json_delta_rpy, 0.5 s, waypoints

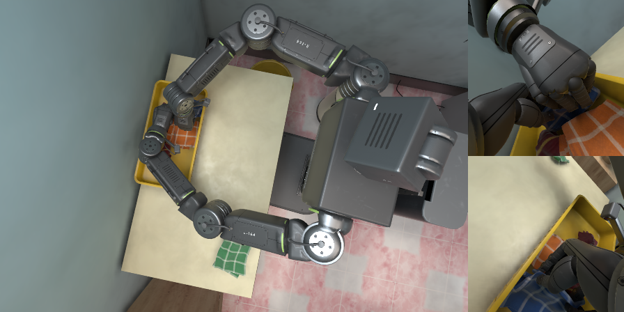R 534 -50 55, 3 -42 -91, -6 91 -42, 0, tips 11 27 104, 18 39 104, 3 39 105, -11 39 103, -23 40 92. L 608 -51 59, 3 -42 -91, -6 91 -42, 0, tips 15 -39 104, 17 -51 105, 5 -46 105, -10 -43 102, -23 -44 92. Base. Camera 330 114 995, 2 -7 -100, -96 -27 0

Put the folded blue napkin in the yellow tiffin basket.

{"right": {"position": {"x": -1.9, "y": 7.5, "z": -7.9}, "rotation": {"roll": -2.2, "pitch": -0.3, "yaw": 0.1}, "thumb": {"thumb_x": 4.8, "thumb_y": 27.4, "thumb_z": -12.5}, "index": {"index_x": -2.4, "index_y": -15.8, "index_z": -8.4}, "middle": {"middle_x": 1.4, "middle_y": -9.5, "middle_z": -5.5}, "ring": {"ring_x": 0.1, "ring_y": 0.5, "ring_z": -0.1}, "little": {"little_x": 0.1, "little_y": 0.9, "little_z": 0.0}}, "left": {"position": {"x": -1.5, "y": 10.2, "z": -6.4}, "rotation": {"roll": -2.1, "pitch": 0.0, "yaw": 0.0}, "thumb": {"thumb_x": 1.9, "thumb_y": -27.2, "thumb_z": -15.6}, "index": {"index_x": -0.6, "index_y": 14.8, "index_z": -5.8}, "middle": {"middle_x": -0.3, "middle_y": 8.7, "middle_z": -4.1}, "ring": {"ring_x": 0.1, "ring_y": 0.9, "ring_z": -0.3}, "little": {"little_x": 0.1, "little_y": -0.1, "little_z": 0.0}}, "base": {"forward": 0.0, "left": 0.1, "turn_left": 0.0}}
